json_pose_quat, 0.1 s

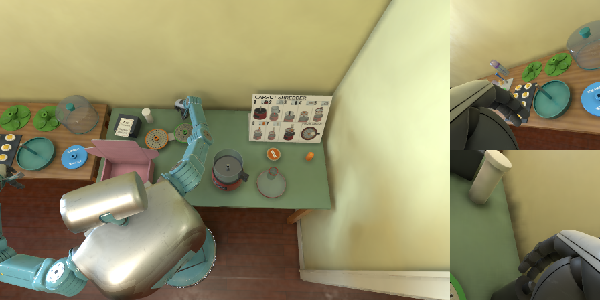R 513 -544 50, 0 0 -100, 100 7 0, 50, tips 15 14 124, 22 79 125, 4 80 125. L 536 250 402, 0 1 -100, -100 1 0, 66, tips 15 -6 124, 21 -87 125, 4 -87 125. Base. Camera -285 -134 1468, 29 -28 -92, -69 -73 0
{"right": {"position": [0.513, -0.544, 0.050], "rotation": [0.002, -0.682, -0.732, -0.001], "gripper": 0.050, "thumb": [0.015, 0.014, 0.124], "index": [0.022, 0.079, 0.125], "middle": [0.004, 0.080, 0.125]}, "left": {"position": [0.536, 0.250, 0.402], "rotation": [0.003, -0.704, 0.710, 0.003], "gripper": 0.066, "thumb": [0.015, -0.006, 0.124], "index": [0.021, -0.087, 0.125], "middle": [0.004, -0.087, 0.125]}, "base": [0.000, 0.000, 0.000]}

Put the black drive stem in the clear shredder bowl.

{"right": {"position": [0.514, -0.544, 0.049], "rotation": [0.001, -0.682, -0.731, -0.001], "thumb": [0.016, 0.014, 0.124], "middle": [0.004, 0.079, 0.125]}}
